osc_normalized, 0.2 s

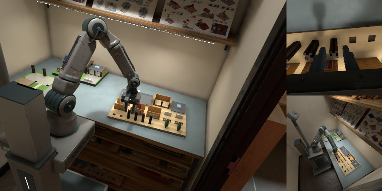R 369 -258 76, 0 0 -100, -10 100 0, 33. Base. Camera -572 -520 854, 82 17 -55, 29 -94 15

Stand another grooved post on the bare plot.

[-0.006, 0.005, -0.089, 0.000, 0.000, 0.000, 0.39, 0.000, 0.000, 0.000]
